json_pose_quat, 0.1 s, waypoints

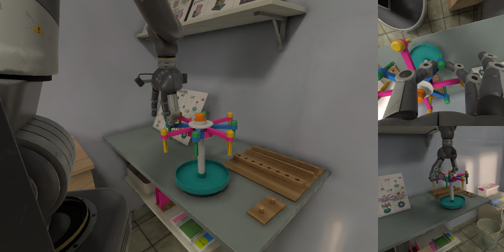R 471 -191 248, 9 3 -100, 95 29 10, 17, tips 0 -20 176, 30 94 176, 0 20 178, -30 95 176. Base. Camera -177 -198 444, 94 -9 -33, -11 -99 -4
{"arm": {"position": [0.471, -0.191, 0.248], "rotation": [0.027, 0.593, 0.804, 0.041], "gripper": 0.017, "thumb": [0.000, -0.020, 0.176], "index": [0.030, 0.094, 0.176], "middle": [0.000, 0.020, 0.178], "ring": [-0.030, 0.095, 0.176]}, "base": [0.000, 0.000, 0.000]}

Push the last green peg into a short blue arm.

{"arm": {"position": [0.471, -0.191, 0.250], "thumb": [0.000, -0.021, 0.175], "middle": [0.000, 0.020, 0.177]}, "base": [0.000, 0.000, -0.001]}
